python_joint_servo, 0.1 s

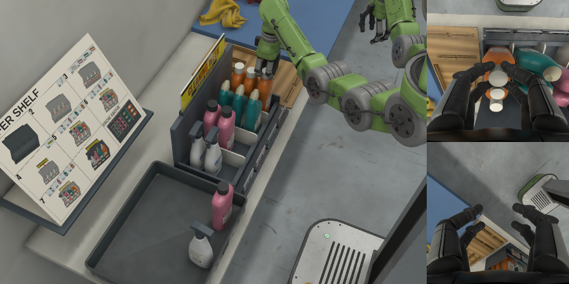R joints 64 -26 76 60 124 142 -74, 251 -538 211, 0 0 -100, -70 71 0, 50, tips 19 -33 146, 18 33 147, -18 33 147, -18 -33 146. L joints -42 50 4 47 136 125 88, 523 -197 206, -1 0 -100, 1 100 0, 8, tips 20 11 147, 18 -13 148, -18 -11 147, -18 12 147. Torso joints 837. Base. Camera 200 914 1311, 26 -55 -79, -91 -42 0
right.servo_j([1.108, -0.454, 1.334, 1.043, 2.169, 2.481, -1.287])
right.gripper.move(0.050)
right.move_thumb(0.019, -0.033, 0.146)
right.move_index(0.018, 0.033, 0.147)
right.move_middle(-0.018, 0.033, 0.147)
right.move_ring(-0.018, -0.033, 0.146)
left.servo_j([-0.727, 0.865, 0.062, 0.817, 2.381, 2.175, 1.531])
left.gripper.move(0.008)
left.move_thumb(0.020, 0.011, 0.147)
left.move_index(0.018, -0.013, 0.148)
left.move_middle(-0.018, -0.011, 0.147)
left.move_ring(-0.018, 0.012, 0.147)
torso.move(0.837)
base.move(0.000, 0.000, 0.000)

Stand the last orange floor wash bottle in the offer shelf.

right.servo_j([1.109, -0.456, 1.335, 1.044, 2.169, 2.481, -1.288])
right.move_middle(-0.018, 0.033, 0.146)
left.servo_j([-0.729, 0.873, 0.032, 0.801, 2.417, 2.106, 1.572])
left.gripper.move(0.000)
left.move_thumb(0.019, 0.009, 0.146)
left.move_index(0.018, -0.008, 0.146)
left.move_middle(-0.018, -0.010, 0.146)
left.move_ring(-0.018, 0.010, 0.146)
